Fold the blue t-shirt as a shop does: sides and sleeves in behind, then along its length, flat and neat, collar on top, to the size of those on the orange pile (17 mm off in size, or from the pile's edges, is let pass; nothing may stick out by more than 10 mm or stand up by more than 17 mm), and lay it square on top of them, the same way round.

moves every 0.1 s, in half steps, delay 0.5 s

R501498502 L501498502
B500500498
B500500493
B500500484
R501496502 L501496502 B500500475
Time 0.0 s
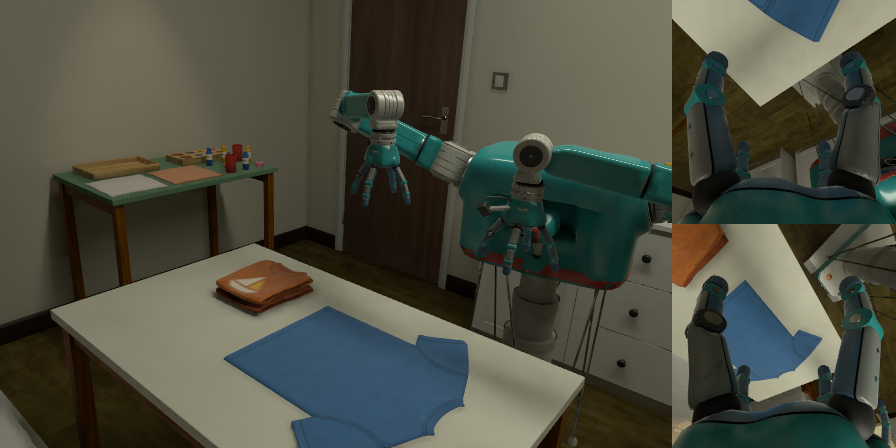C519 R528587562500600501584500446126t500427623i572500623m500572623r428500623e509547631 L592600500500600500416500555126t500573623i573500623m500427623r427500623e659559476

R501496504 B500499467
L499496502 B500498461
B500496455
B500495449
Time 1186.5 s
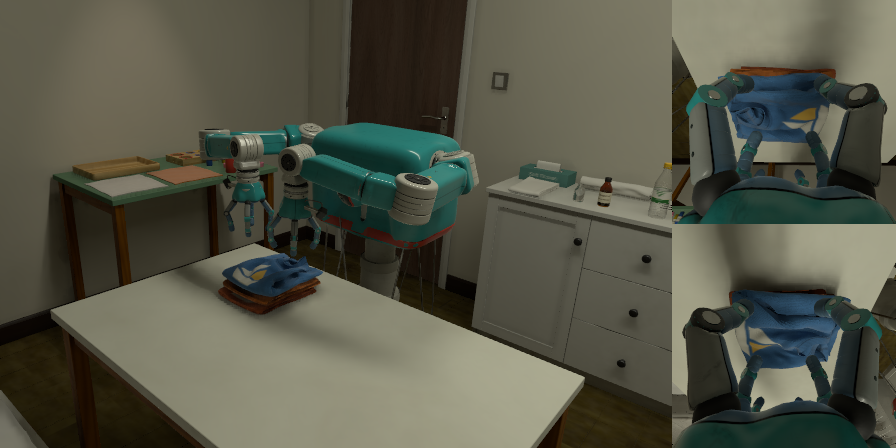C519 R445620590502600498600498506080t500453623i547500623m500547623r453500623e409578654 L475620561497600502506503400080t500547623i547500623m500453623r453500623e541578528

Lt500504502i507500501m500496501r493500500
Lt500509503i521500499m500488502r480500499
Lt500521502i540500492m500480501r460500492
Lt500519500i541500486m500479499r464500490
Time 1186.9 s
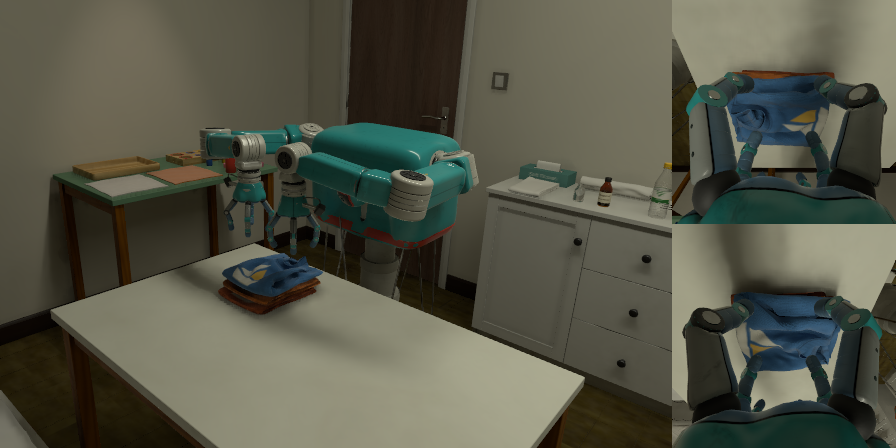C519 R445620589500600500600500506080t500453623i547500623m500547623r453500623e410577653 L475619561500600500506500400080t500547623i547500623m500453623r453500623e539577529

Lt500514498i525500490m500484498r472500488
Lt500509497i511500493r485500490
Lt500505498i507500494r491500493
Lt500502499r496500496
Li503500497r497500497
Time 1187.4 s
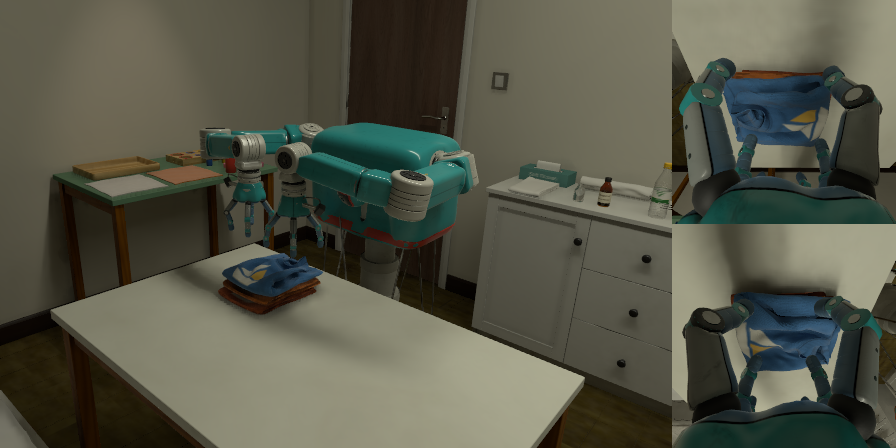C519 R445620589500600500600500506080t500453623i547500623m500547623r453500623e410577653 L475619561500600500506500400109t500562626i574500622m500439625r426500622e539577529

Rt500496501i507500501m500504501r493500501 Li503500497
Rt500488502i521500499m500512502r478500499 Li502500498
Rt500480501i535500494m500520501r460500492 Li502500498
Rt500481500i539500487m500521499r463500489
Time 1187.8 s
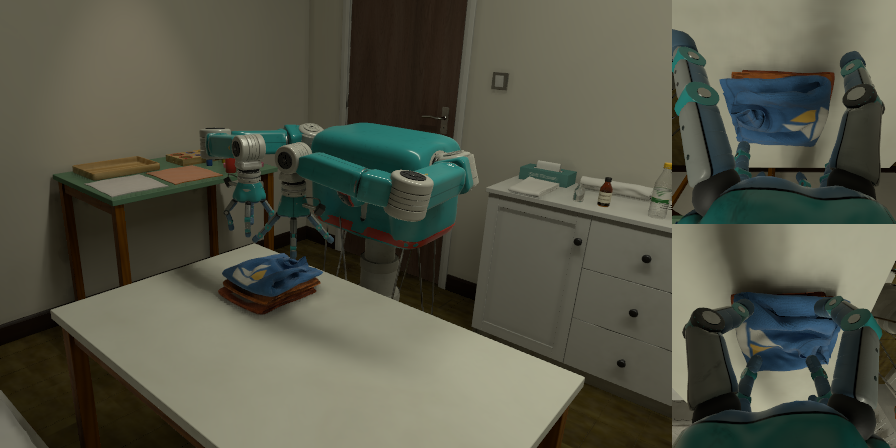C519 R445620589500600500600500506080t500453623i547500623m500547623r453500623e410577653 L475619561500600500506500400126t500573623i593500611m500427623r407500611e539577529

Rt500486498i526500490m500515498r474500488 Li502500498
Ri515500491r488500492 Li502500498
Rt500496499i508500494r492500494 Li502500498
Ri505500496
Rt500504500m500496500r496500497 Lt500495500i506500495m500505500r497500497
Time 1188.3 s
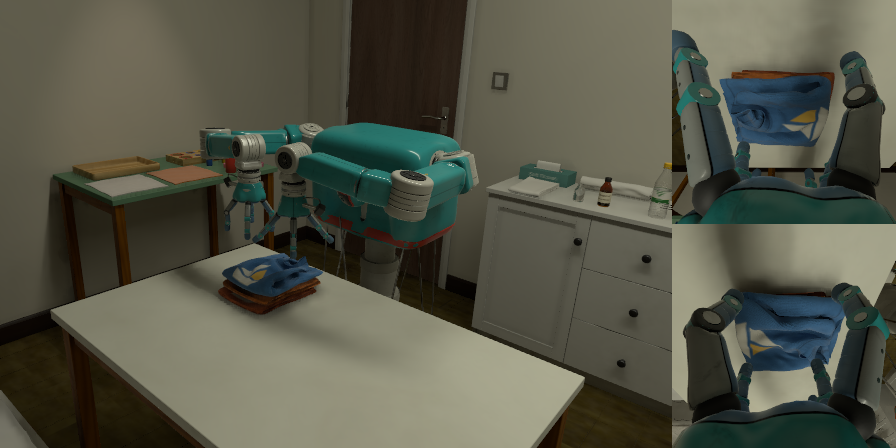C519 R445620589500600500600500506110t500438625i572500622m500561625r426500621e410577653 L475619561500600500506500400126t500573623i592500612m500427623r407500611e539577529

R503498503500502500500t500513500m500488500 L503498503t500487500m500513500
R505498505498504499500m500488500 L505498504501498502500
R504498507499504498500t500510500m500489500r499500499 L506498502t500490500m500510499
R504498507497504497500t500507500m500489500 L508498502501496502500t500493500m500510499
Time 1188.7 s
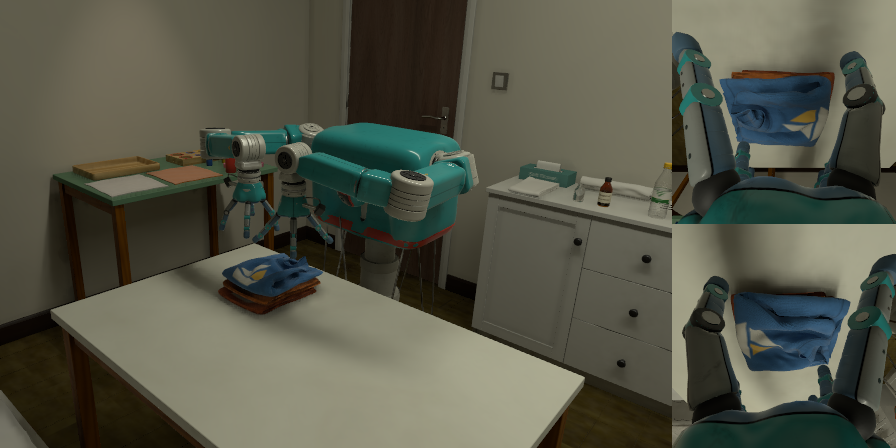C519 R445620589500600500600500506126t500427623i592500612m500572623r407500611e410577653 L475619561500600500506500400126t500573623i590500614m500427623r407500611e539577529

R506498508495506496500t500505500m500489500 L509500505503494505500t500495500m500511500
R507500510495506496500t500505500m500489500 L510500507505494505500t500495500m500512500
R507500510495508496500t500506500m500489500 L510500507505494505500t500495500m500512500
R507500512495508495500t500507500m500488500 L510500507504494507500t500493500m500512500
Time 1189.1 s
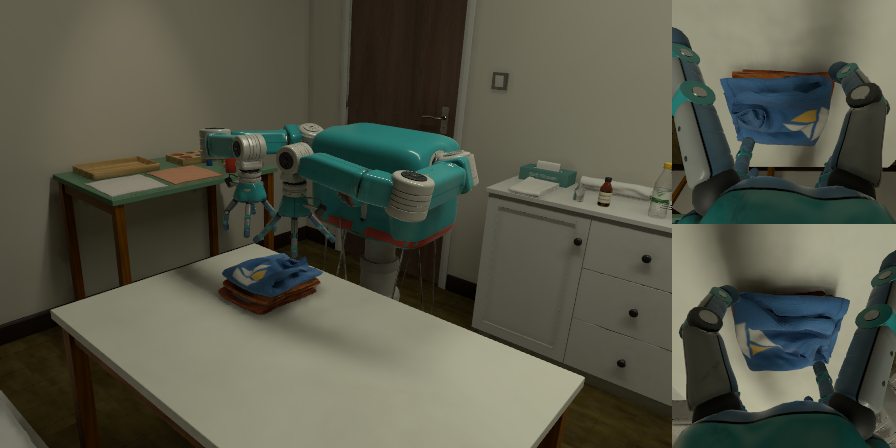C519 R445620590500600499600500504108t500439623i596500609m500561623r404500609e410577653 L476620561499600500507500400109t500561623i596500609m500439624r407500612e540578528

R507502512495508495500t500508500m500488500 L509502507502494507500t500492500m500512500
R509502511493508494500t500508500m500488500 L509502507503494505500t500492500m500512500
R507502510493508494500t500508500m500488500 L510502507505494505500t500492500m500512500
R507504512495508495500t500508500m500487500 L510504507504494507500t500492500m500512500
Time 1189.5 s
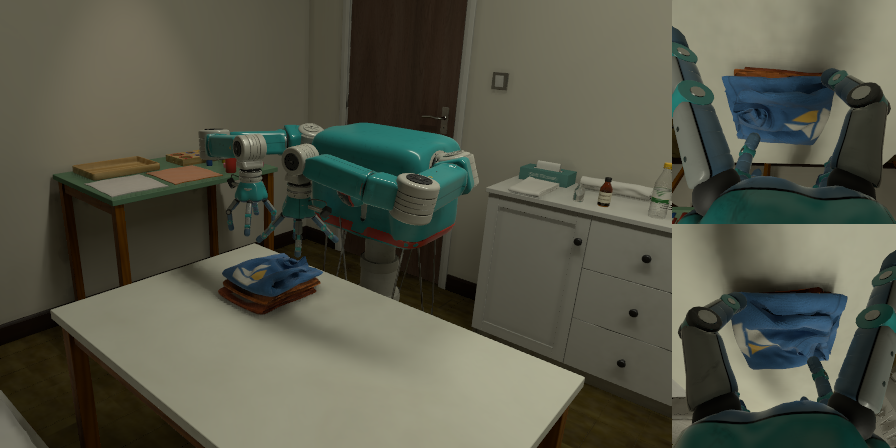C519 R446620591503600496600497500089t500446624i596500609m500549623r404500608e408578656 L477620562496600503511503401090t500554623i596500609m500451623r407500612e542579527

R509504511495508495500t500512500m500487500 L510504509504494507500t500488500m500512500
R507504510493508496500t500512500m500494500 L508502508505494505500t500488500m500511500
R505504512493508496500t500513499m500494499 L506504508505494505500t500488500m500506500
R507504510495508495500t500513499m500496499 L508506508505494505500t500487500m500504500
